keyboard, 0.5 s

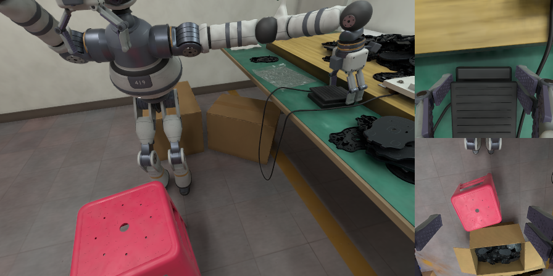R -273 129 504, 0 100 0, 100 0 6, 120. L 446 315 595, 26 96 3, 13 -1 -99, 94. Camera 1174, -3 64 77, 100 4 0

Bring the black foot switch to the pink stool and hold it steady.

L> a26 f1 s6 e4 z10
